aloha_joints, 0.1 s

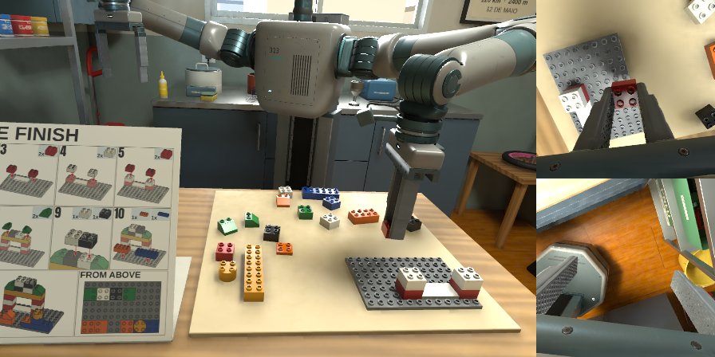R joints 127 63 -106 117 -68 98 -127, 484 -359 271, 0 0 -100, 0 -100 0, 128. L joints 107 57 -115 94 -81 79 -34, 616 427 91, 0 -1 -100, -92 -39 1, 30. Torso joints 633. Base. Camera 1198 438 399, -83 -39 -39, -44 90 5
[1.871, 1.001, -2.009, 1.635, -1.415, 1.377, -0.589, 0.24, 2.208, 1.095, -1.852, 2.035, -1.187, 1.703, -2.217, 1.00, 0.633, 0.000, 0.000, 0.000]

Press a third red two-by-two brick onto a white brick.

[1.865, 1.033, -2.015, 1.486, -1.407, 1.399, -0.706, 0.14, 2.208, 1.095, -1.852, 2.035, -1.188, 1.702, -2.217, 1.00, 0.634, 0.000, 0.000, 0.000]
